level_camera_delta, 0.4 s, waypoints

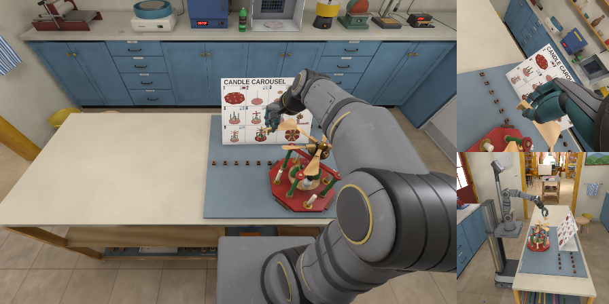R 142 438 450, 3 99 -11, -30 11 95, 8, tips 13 30 105, 20 50 106, 5 51 106. Base. Head 0 52. Camera 721, 0 78 62, 100 0 0

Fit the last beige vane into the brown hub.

R553476477500542496492t501514495i498492497m500492496 B500500500 E500500
